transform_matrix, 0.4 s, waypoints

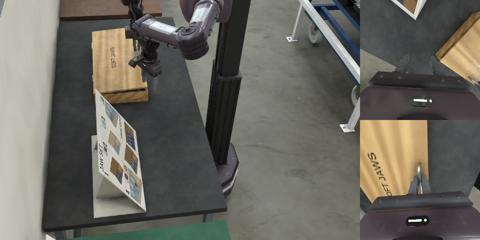R 329 -145 118, 1 0 -100, -100 0 -1, 10. L 311 252 212, 0 0 -100, 50 -86 0, 56. Base. Camera 461 1638 1348, -15 -70 -70, -99 16 5
right matrix: -0.004 -1.000 0.006 0.329 -1.000 0.004 0.001 -0.145 -0.001 -0.006 -1.000 0.118; gripper: 0.010
left matrix: 0.865 0.502 0.002 0.311 0.502 -0.865 0.000 0.252 0.001 0.001 -1.000 0.212; gripper: 0.056
base: 0.000 0.000 0.000

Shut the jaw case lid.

right matrix: -0.003 -1.000 0.000 0.325 -1.000 0.003 0.000 -0.145 0.000 0.000 -1.000 0.107; gripper: 0.007
left matrix: 0.865 0.502 0.002 0.310 0.502 -0.865 0.001 0.252 0.003 0.000 -1.000 0.212
